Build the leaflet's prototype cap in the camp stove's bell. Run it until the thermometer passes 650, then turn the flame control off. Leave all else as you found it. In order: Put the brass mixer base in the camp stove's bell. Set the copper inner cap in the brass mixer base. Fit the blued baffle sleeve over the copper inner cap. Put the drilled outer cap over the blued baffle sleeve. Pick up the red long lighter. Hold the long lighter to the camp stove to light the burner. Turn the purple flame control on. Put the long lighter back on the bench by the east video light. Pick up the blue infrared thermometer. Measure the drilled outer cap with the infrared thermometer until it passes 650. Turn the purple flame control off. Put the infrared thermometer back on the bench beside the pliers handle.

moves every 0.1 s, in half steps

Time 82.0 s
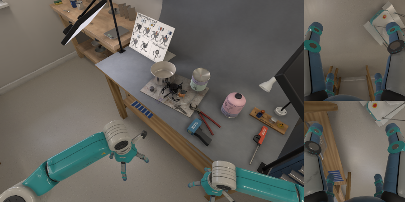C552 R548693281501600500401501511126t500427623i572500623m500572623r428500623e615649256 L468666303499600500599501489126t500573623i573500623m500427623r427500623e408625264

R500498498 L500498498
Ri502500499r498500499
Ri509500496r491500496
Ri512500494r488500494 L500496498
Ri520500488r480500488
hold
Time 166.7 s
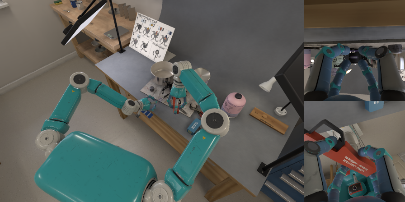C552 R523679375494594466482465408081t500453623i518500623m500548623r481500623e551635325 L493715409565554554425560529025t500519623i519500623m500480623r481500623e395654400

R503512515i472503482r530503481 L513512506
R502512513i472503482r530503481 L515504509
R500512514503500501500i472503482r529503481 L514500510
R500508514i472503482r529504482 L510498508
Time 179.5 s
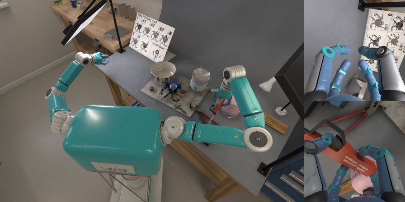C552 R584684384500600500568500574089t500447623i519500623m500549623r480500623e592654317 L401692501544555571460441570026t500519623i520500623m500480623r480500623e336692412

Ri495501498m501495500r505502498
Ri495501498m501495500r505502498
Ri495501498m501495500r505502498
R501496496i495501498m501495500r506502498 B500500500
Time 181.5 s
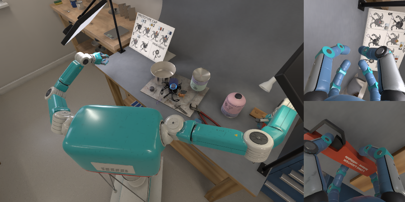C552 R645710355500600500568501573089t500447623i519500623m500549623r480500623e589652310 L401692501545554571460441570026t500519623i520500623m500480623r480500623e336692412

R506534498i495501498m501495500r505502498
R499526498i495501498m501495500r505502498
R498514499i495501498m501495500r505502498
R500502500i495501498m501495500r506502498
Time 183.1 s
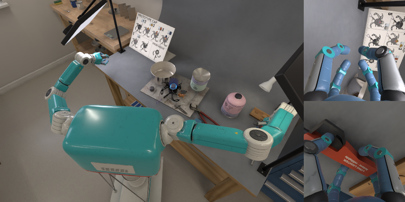C552 R646719356500600500568500573089t500447623i519500623m500549623r480500623e590652312 L401692501545554571460441570026t500519623i520500623m500480623r480500623e336692412

R499502498i495501498m501495500r505502498
R499502498i495501498m501495500r505502498
R499502498i495501498m501495500r505502498
R500504500i495501498m501495500r505502498
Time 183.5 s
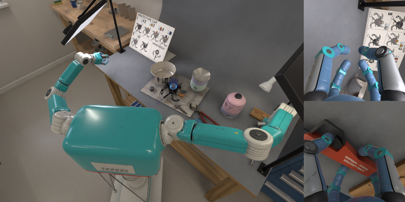C552 R646719356500600500568500573089t500447623i519500623m500549623r480500623e590652312 L401692501545554571460441570026t500519623i520500623m500480623r480500623e336692412

R500504500i495501498m501495500r505502498
R499504498i495501498m501495500r506502498
R499504498i495501499m501494500r505502498
R499498498i496501499m501495500r505502498
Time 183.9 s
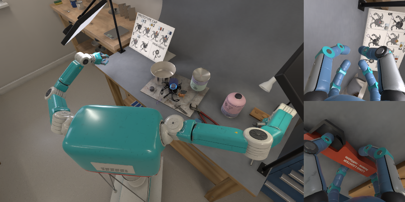C552 R646720356500600500568500573089t500447623i519500623m500549623r480500623e590652312 L401692501545554571460441570026t500519623i520500623m500480623r480500623e336692412

Ri496501499m501495500r505502498
Ri495501498m501495500r505502498
Ri495501498m501494500r505502498
R500498500i495501498m501495500r505502498
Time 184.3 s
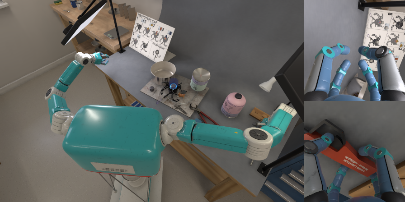C552 R646720356500600500568500573089t500447623i519500623m500549623r480500623e590652312 L401692501545554571460441570026t500519623i520500623m500480623r480500623e336692412

Ri496501498m501495500r505502498
Rt500504500i497501499m501496500r504502499
Rt500501500i499500500m500498500r502501500
Rt500499500i501500500m500501500r499500500
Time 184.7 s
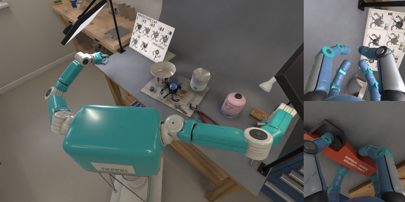C552 R646720356500600500568500573090t500446623i520500623m500550623r479500623e590652312 L401692501545554571460441570026t500519623i520500623m500480623r480500623e336692412

Rt500498500i502500500m500502500r498500500
Rt500497500i503500500m500503500r497500500
Rt500496500i504500500m500504500r496500500
Rt500491500i518500500m500511500r482500500
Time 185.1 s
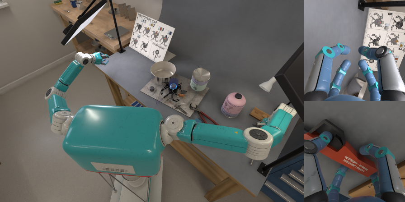C552 R646720356500600500568500573096t500443623i522500623m500552623r477500623e590652312 L401692501545554571460441570026t500519623i520500623m500480623r480500623e336692412

Rt500488500i531500500m500514500r468500500
Rt500493500i533500500m500510500r468500500
Rt500499500m500502500r475500498
Rt500503500m500497500r486500498
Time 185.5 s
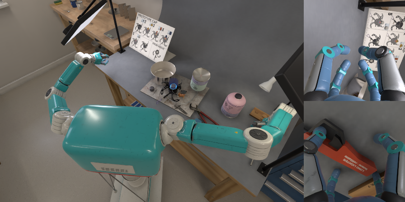C552 R646720356500600500568500573117t500433623i554500624m500564623r445500624e590652312 L401692501545554571460441570026t500519623i520500623m500480623r480500623e336692412

Rt500505500m500495500r494500499
R499496498t500506500m500496500r499500500
R499474498t500505500
R498448499502498499500
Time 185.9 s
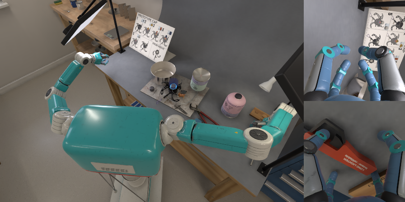C552 R646718356500600500568500573106t500440623i558500624m500559623r440500623e590652312 L401692501545554571460441570026t500519623i520500623m500480623r480500623e336692412

R480434502502482499500r501500500
R459436503500462500500
R445454503498446501500
R435474506500438500500
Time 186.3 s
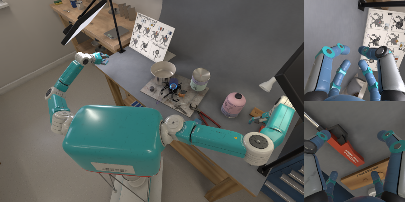C552 R639706357500600500547500588105t500441623i558500623m500559623r441500623e587651306 L401692501545554571460441570026t500519623i520500623m500480623r480500623e336692412

R431486507500434500500e483512463
R429490507500434500500
R430490509500432500500
R431488507500432500500
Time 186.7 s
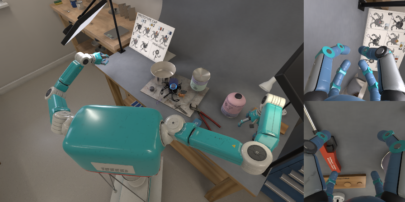C552 R625704358500600500505500600105t500441623i558500623m500559623r441500623e583653298 L401692501545554571460441570026t500519623i520500623m500480623r480500623e336692412

R431490507501434502500
R429490507501434502500e490514480
R429488507500434500500e491514482
R431488507500434500500e492510486
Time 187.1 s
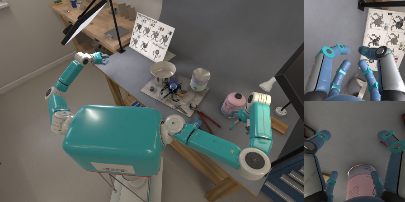C552 R608702360500600500449500586105t500441623i558500623m500559623r441500623e581655294 L401692501545554571460441570026t500519623i520500623m500480623r480500623e336692412

R432490509500434500500e495510491
R433490513501432502500e498508494
R438488517501432502500e506506507
R443488526500434500500e514502519
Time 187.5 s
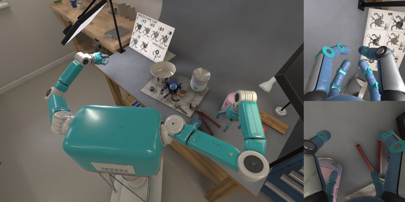C552 R593700363500600500413500550105t500441623i558500623m500559623r441500623e581656293 L401692501545554571460441570026t500519623i520500623m500480623r480500623e336692412

R450488537500434500500e521498531
R455488546500434500500e526492542
R459486553500434500500e529486552
R462486556502434499500e529486558
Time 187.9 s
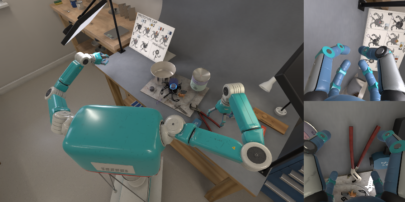C552 R583697373500600499400500501105t500441623i558500623m500559623r441500623e586655302 L401692501545554571460441570026t500519623i520500623m500480623r480500623e336692412

R462486558502434501500e526484563
R462488556501434502500e523482566
R464488556500434500500
R464486558502434499500
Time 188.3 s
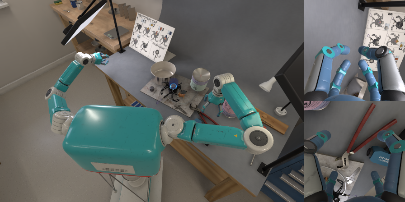C552 R575695386500600499412499452105t500441623i558500623m500559623r441500623e591651317 L401692501545555571460441570026t500519623i520500623m500480623r480500623e336692412

R462486558502434499500
R464486556502434499500
R468488548500442500500
R475490536500456500500
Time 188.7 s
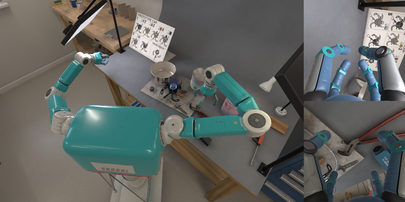C552 R567693399500600499445499417105t500441623i558500623m500559623r441500623e593646332 L401692501545554571460441570026t500519623i520500623m500480623r480500623e336692412

R486494518502476499500
R495496505
hold
hold
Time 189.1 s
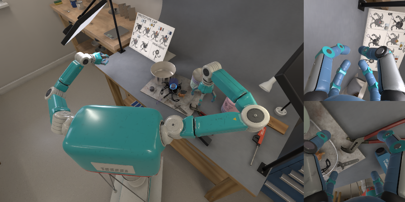C552 R565692401501600500454500411105t500441623i558500623m500559623r441500623e593645335 L401692501545554571460441570026t500519623i520500623m500480623r480500623e336692412

hold
hold
R501498496
R501498496
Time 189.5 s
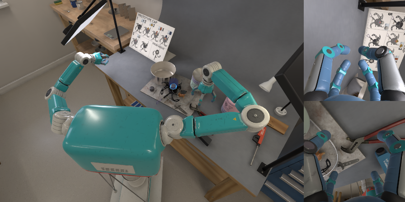C552 R566692401501600500454500411105t500441623i558500623m500559623r441500623e593645335 L401692501545554571460441570026t500519623i520500623m500480623r480500623e336692412

hold
hold
hold
Rt500499500i506500499m500501500r495500500
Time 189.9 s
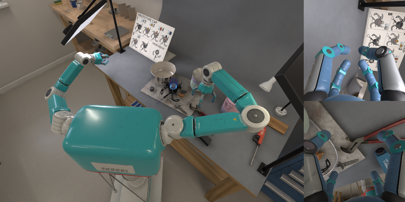C552 R566692401501600500454500411105t500441623i558500623m500559623r441500623e593645334 L401692501545554571460441570026t500519623i520500623m500480623r480500623e336692412

Rt500494501i518500497m500506501r487500498
Rt500492501i528500492m500511500r475500493
Rt500488500i529500488m500512500r470500488
Ri519500490r476500488
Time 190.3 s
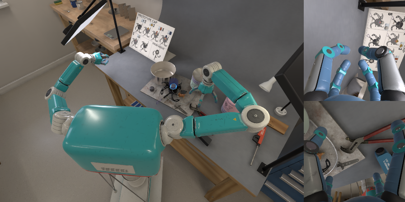C552 R566692401501600500454500411123t500432624i583500617m500569623r418500618e593645334 L401692501545554571460441570026t500519623i520500623m500480623r480500623e336692412

Ri510500493
Ri507500495r494500495
hold
B499500499
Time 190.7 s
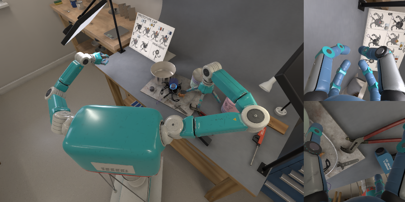C552 R566692401501600500454500411126t500427623i594500610m500573623r405500610e593645334 L401692501545554571460441570026t500519623i520500623m500480623r480500623e336692412

B493500494
B482500482
R500496492 B468501468
R501496489 L502492491 B456501457
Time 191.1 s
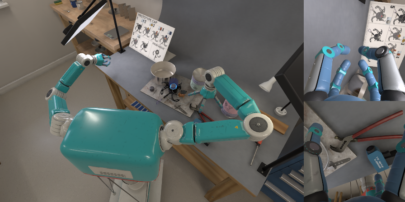C552 R567693388501600499450500413126t500427623i596500608m500573623r404500609e591645320 L407692496548555569464441572026t500519623i520500623m500480623r480500623e338692409

L503494495 B448500449
B443499441
R499498498 B442499436
B445498433
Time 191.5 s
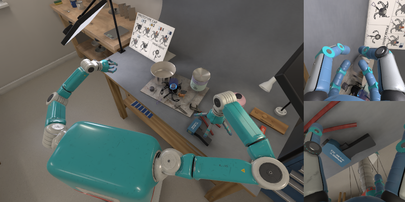C552 R568693349500600500440500420126t500427623i596500608m500573623r404500609e584645278 L423692475556555562473441576026t500519623i520500623m500480623r480500623e344692399

R499496498 B452497436
B462497439
B474496449
B487496463
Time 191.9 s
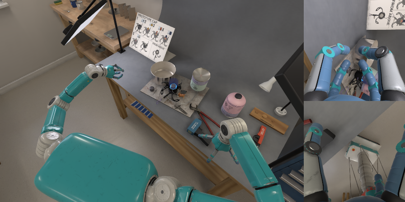C552 R567692319501600500432500427126t500427623i596500608m500573623r404500609e575645248 L436692461562554556481441578026t500519623i520500623m500480623r480500623e349692393

R500500504
R500500504 L499500503
R499498503 L494498499
R498496497
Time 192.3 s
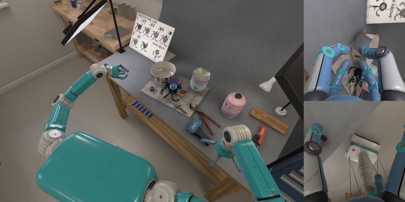C552 R568693314500600500429500430126t500427623i596500608m500573623r404500609e573645242 L443692461564555554484441579026t500519623i520500623m500480623r480500623e353692396

hold
hold
R493504529t500504500m500496500 B500500500
R484512556t500512500m500488500
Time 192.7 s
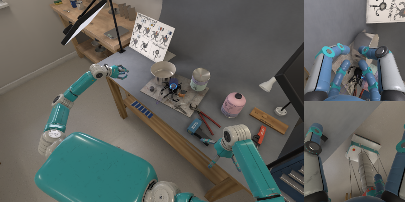C552 R568693317500600500429500430126t500428623i596500608m500572623r404500609e574644245 L443692460565554554484441579026t500519623i520500623m500480623r480500623e353692397

R481518580
R478518587t500510499m500490499
R477520592t500507499m500490499
R477522595t500506500m500489500
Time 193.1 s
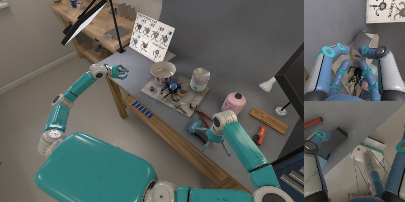C552 R563698335500600499429500430103t500442623i596500608m500558623r404500609e578642265 L443692460564554554484441579026t500519623i520500623m500480623r480500623e353692396

R477522595501498502500t500505500m500488500e498496598
R478520589t500506500m500488500e490494593
R481514575t500507500m500489500e488502580
R486510558t500508500m500495500e490506560
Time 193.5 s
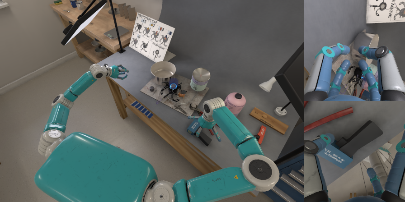C552 R559702353500600499429499429085t500448623i596500608m500546623r404500609e576641285 L443692460564554554484441579026t500519623i520500623m500480623r480500623e353692396

R492506532t500508500m500495500
Rt500508500
Rt500497500
Rt500501500i498500502m500493499r502500502
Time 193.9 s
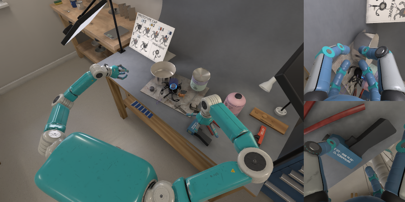C552 R558704359500600500429499429070t500457623i596500608m500540623r404500609e575642289 L443692460565554554484441579026t500519623i520500623m500480623r480500623e353692396

R499500498502498499500t500504500i499500500m500499500r499500500
R497514495502494499500m500495499r501500500
R498530489502488499500t500502500i501500499m500503501r499500499 L498496497
R499536491t500501500i502500498
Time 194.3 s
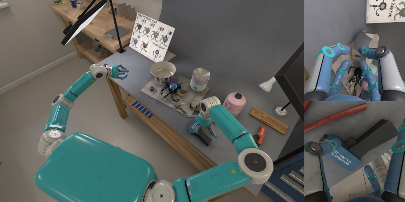C552 R558708358500600500433500426063t500460623i593500611m500536623r406500611e576643289 L443692460565554554484441579026t500519623i520500623m500480623r480500623e353692396

R499532496500496500500i502500498r497500497
R498530497i503500497
R499526498
R501522497i503500497r498500498
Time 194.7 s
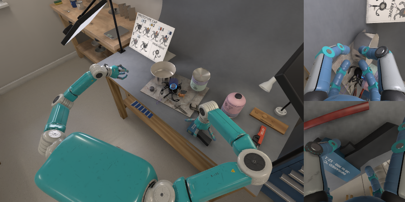C552 R557715358500600500434500425066t500460623i593500611m500540624r406500610e577646289 L443692460565554554484441579026t500519623i520500623m500480623r480500623e353692396

R499516498
R499508498i503500497
hold
hold
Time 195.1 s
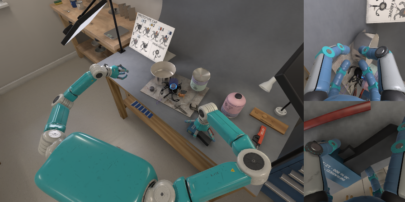C552 R557718358500600500434500425066t500460623i593500612m500540624r406500610e577647290 L443692460564555554484441579026t500519623i520500623m500480623r480500623e353692396

Rt500504500m500495500 L502496499
Rt500505500
Rt500505500m500494500
Rt500505500m500494500
